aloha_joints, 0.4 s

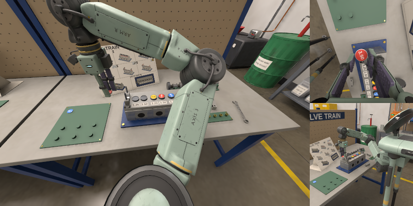R joints 39 115 -61 104 -57 111 -3, 594 136 202, -1 -4 -100, 99 -16 0, 29. Torso joints 588. Base. Head -7 45. Camera 236 -10 461, 71 -9 -70, -12 -99 0
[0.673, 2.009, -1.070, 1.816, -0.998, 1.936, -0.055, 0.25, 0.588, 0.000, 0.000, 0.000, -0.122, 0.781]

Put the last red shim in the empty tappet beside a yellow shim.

[0.928, 1.927, -1.016, 1.833, -1.028, 1.927, -0.383, 0.22, 0.589, 0.000, 0.000, 0.000, -0.121, 0.781]
